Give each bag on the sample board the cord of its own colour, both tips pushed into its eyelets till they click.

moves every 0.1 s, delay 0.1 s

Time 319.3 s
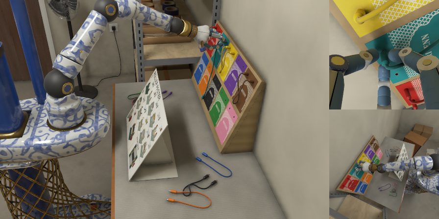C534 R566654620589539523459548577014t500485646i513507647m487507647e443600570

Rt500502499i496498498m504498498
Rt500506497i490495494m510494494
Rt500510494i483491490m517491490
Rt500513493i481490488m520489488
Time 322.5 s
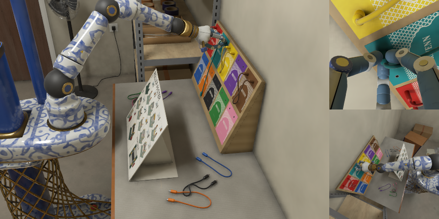C534 R568654620589539523459548577006t500489645i510505646m490505647e444601570

Rt500482501i511508500m489508499
Rt500473501i527517500m473517500
R496498499t500468502i530519501m470519501
R493497498i521513500m478513500
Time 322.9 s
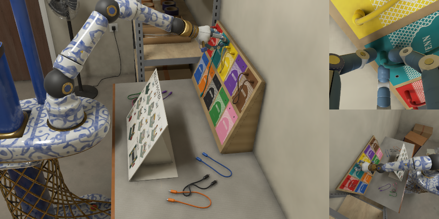C534 R567654620589539523459548577030t500474646i519511646m481511646e444601570

R486493495501500500500t500490500i509505500m490506500
R476488492503501502500
R466484490510505507500
R459485489517510513500
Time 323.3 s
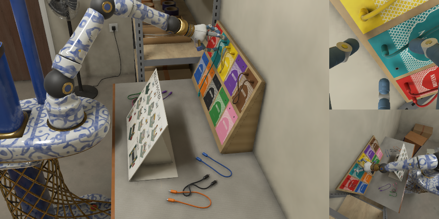C534 R561651618589539524459546578076t500454647i540523647m460523647e439595568

R455491490521514517500
R453497493522516518500m501500500
R452501495522517518500
R451504496522518517500
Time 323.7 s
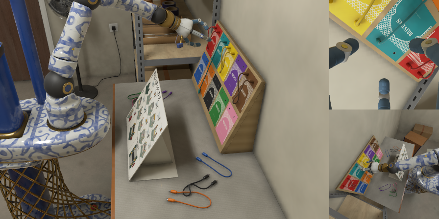C534 R542646614583551521469512594077t500454647i540523647m460523647e428584557

R452505496521519517500
R455506497520520517500
R466509498519521517500
R479512500519522517500
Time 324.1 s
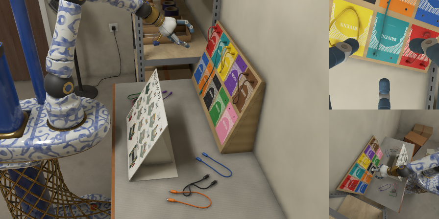C534 R521649612574564517499475597076t500454647i540523647m460524647e420578549

R497518502518523517500
R513523504517523516500
R528526505516524515500
R537528505515525514500
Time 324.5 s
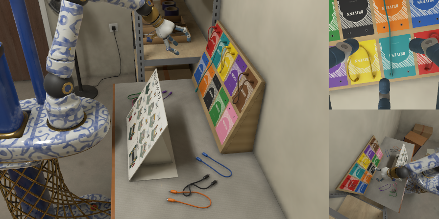C534 R518656612562577513539455580076t500454647i540523647m460524647e424580552

R539529506514525513500
R539529506513526513500
R540528506512527512500
R539527506511526511500
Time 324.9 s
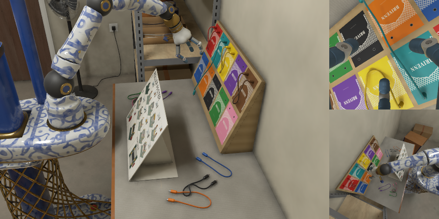C534 R534670615548587508576454546076t500454647i540523647m460524647e442593562

R531520505508520508500
R521511503505514505500
R511504501502507502500
hold
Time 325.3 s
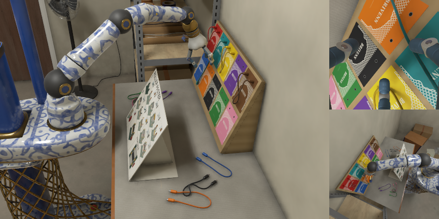C534 R548679617537593505592463514076t500454647i540523647m460524647e458613568

hold
hold
hold
hold
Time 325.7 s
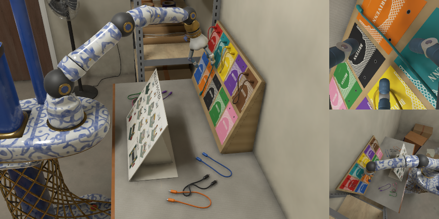C534 R549679617537593505592463512076t500454647i540523647m460524647e458614568

hold
hold
hold
R507501502t500504500i496498500m503498500
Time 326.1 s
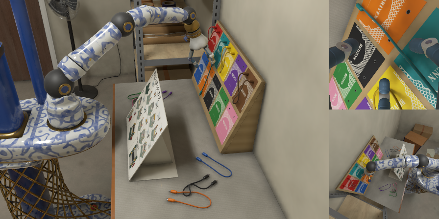C534 R549679617537593505592463512076t500454647i540523647m460524647e458614568

R515502504t500510500i492495500m508495500
R516504504t500512500i489494500m510493500
R513506502501500499500t500512500i489494500m510493500
R505510500t500513500i489494500m511494500
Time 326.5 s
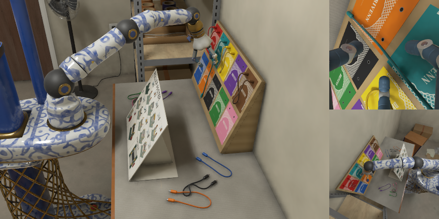C534 R553680618537593505592463512061t500462647i533519647m466520647e463624570

R499514500t500513500i489494500m511494500
R497512500t500513500i489494500m511494500
R497510500t500511500i489494500m511493500
R498510500t500504499i495497498m505497498
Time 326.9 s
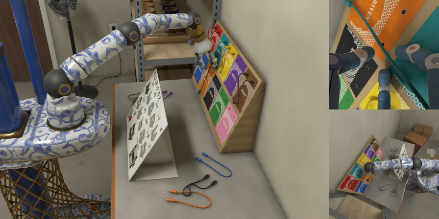C534 R554685618538592505592462512031t500478647i520512647m479512647e463624570

R497511499t500502499i498498499m502499499
R497512499t500502499i498499499m502499499
R497512499t500506498i494496498m507496498
R496514499t500501501i499500501m501500501
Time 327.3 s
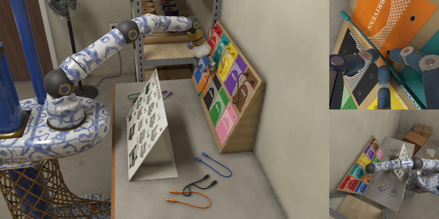C534 R553690618538592505592462512018t500484646i515508646m484509646e462623570

R495515499t500499500i500500501m500500501
R495516499t500503499i496498498m504498498
R495517500t500500501i500500501m500500501
R495517500t500499501i501500501m500500501
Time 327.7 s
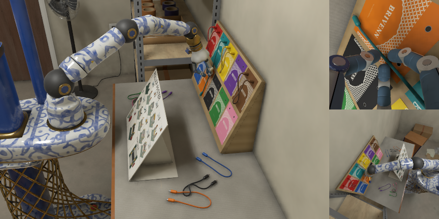C534 R551697618538592505592462512012t500486646i512507646m488507646e462622570

R495517499
R495517499
R495517499
R495516499
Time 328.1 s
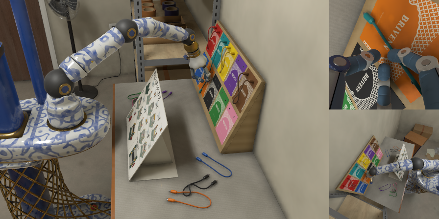C534 R549705618538592505592462512013t500485647i513507647m487507647e461622571

R495516499
R495517500
R495517500
R495516499
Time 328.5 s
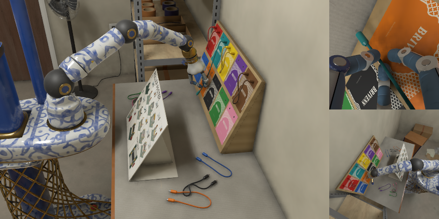C534 R547712618538592505592462512013t500485647i513507647m487507647e461623572

R495514499
R495513499
R496511500
R497509500
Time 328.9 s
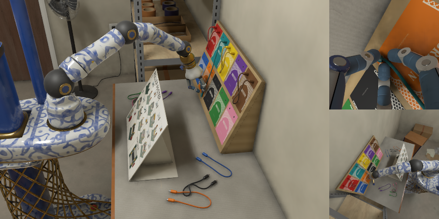C534 R545719617538592505592462512013t500485647i513507647m487507647e461625574

R498507499
R499504499
hold
hold
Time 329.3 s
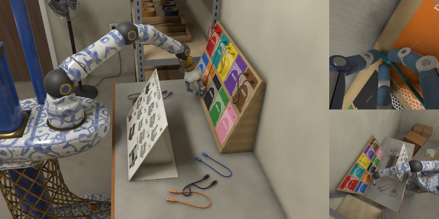C534 R544723617538592505592462512013t500485647i513507647m487507647e461626574

R500499500
hold
hold
hold
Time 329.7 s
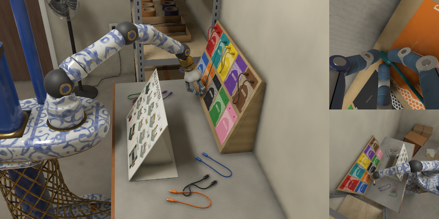C534 R544722617538592505592462512013t500485647i513507647m487507647e461626574

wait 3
R500500500499501501500t500498500i501501500m498501500
R501501500
R502502500i501501500
R502502500
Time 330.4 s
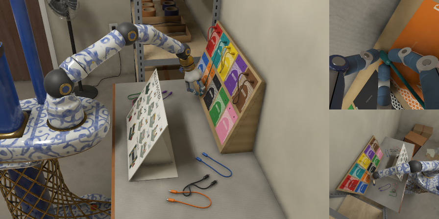C534 R544723617537593504592463512016t500484647i514507647m486508647e461627574

R502501500
Ri501502500
Rm499502500
Ri502503501
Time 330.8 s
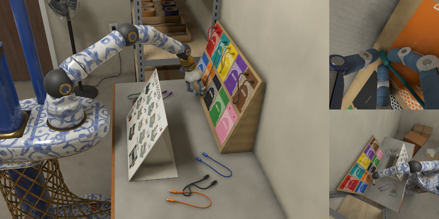C534 R544723617537593504592463512015t500483647i513506646m486506646e461627574

Rm499503501
Ri502504501
R503501500m499504501
hold
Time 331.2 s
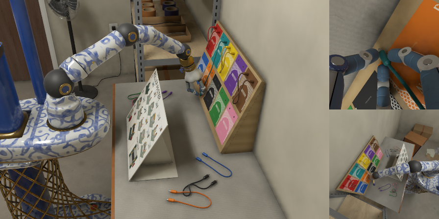C534 R544723617537593504592463512015t500483647i513507646m486507646e461627574

Ri502505502
Rm499505502
Ri503506503m499506502
hold
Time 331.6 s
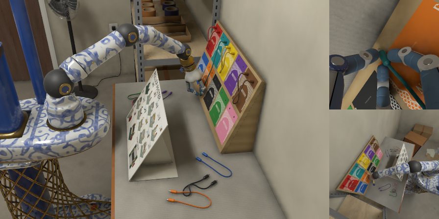C534 R545723617537593504592463512015t500483647i513506645m486506646e461628574

Rt500503500i485493495m515494495
Ri485494495
Ri486496495m513495495
Ri486500495m512500496
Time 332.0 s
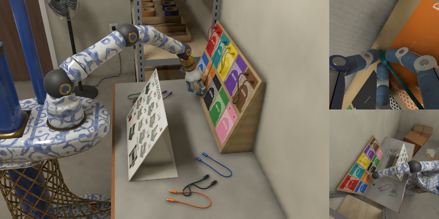C534 R545723617537593504592463512009t500485647i511503646m489503646e462628574

Rt500502500
Rt500503499
hold
hold
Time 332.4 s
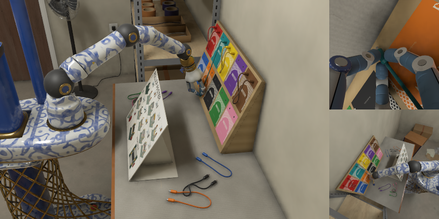C534 R545723617537593504592463512009t500486647i511503647m488503647e462628574

hold
hold
R498499499
R494498499
R491495499
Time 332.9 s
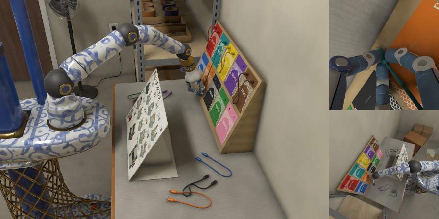C534 R544723617537593504592463512008t500488646i510504647m488504647e461627574

R489492499
R489490499
R489490499
R493493499
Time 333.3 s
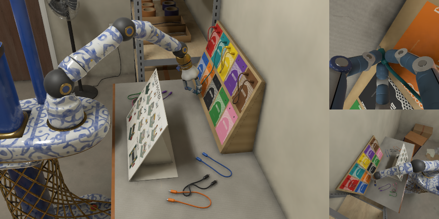C534 R540719617537593505592463512005t500488646i508504646m490504647e458622574

Rt500498500i489498495m511498495
Ri488497495m512497495
Ri487496495m513496495
Ri487496494
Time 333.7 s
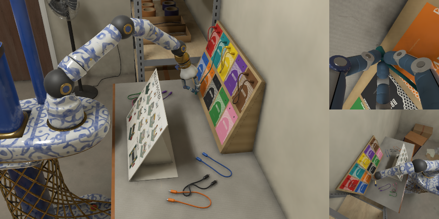C534 R539718617537593504592463512005t500486646i507504646m490504647e457619574

Ri487496494m514496494
Ri486497494
hold
R501500500t500501501i496501498m504502498
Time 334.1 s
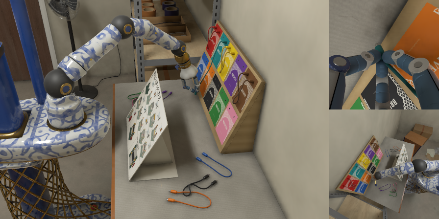C534 R538718617537593504592463512004t500486646i507502647m490502648e457619574

R504503500t500499500i508507499m496507498
R508507501500499500500t500499500i509508499m496508498
R509508501i508507499m497507498
R508507500i503502500m498502500
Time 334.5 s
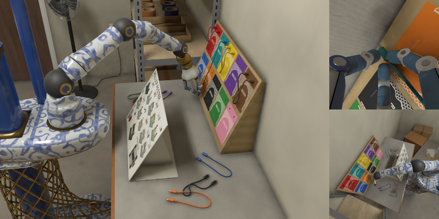C534 R541720617537593504592463512013t500485646i513508646m488508646e458622574

R506505500i500499501m500499501
R504503501i498498501
R503502500m500499501
R502502500
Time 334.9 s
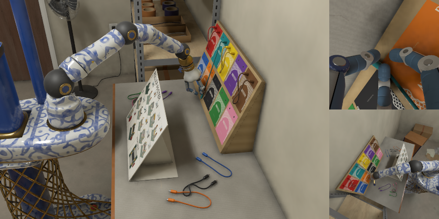C534 R543722617537593504592463512014t500485646i514508647m488507646e460626574

Rm498501502
hold
Rm499501501
hold
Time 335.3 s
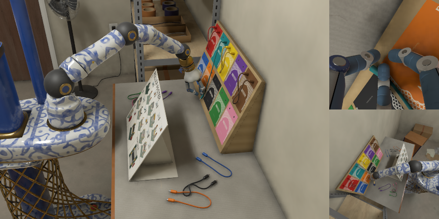C534 R544723617537593505592463512014t500485646i513508647m487507647e461626574

hold
hold
hold
hold
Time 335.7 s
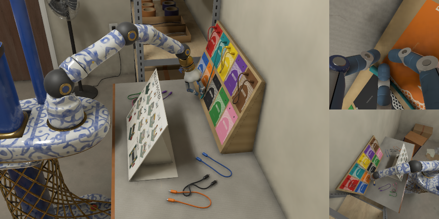C534 R544723617537593505592463512014t500485646i513508647m487507647e461626574

hold
R497497499t500494501i505502500m495503500
R492495499t500489501i510505500m491506500
R482490498t500484500i514508500m486508500
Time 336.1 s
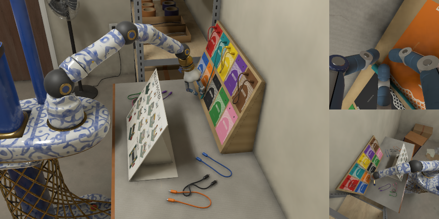C534 R543722617537593505592463512019t500482647i515509647m485509647e460625574

R474485497t500483500i516509500m484509500
R478474497t500483500i516510500m484509500
R488464498t500485500i514508500m486508500
R501458499
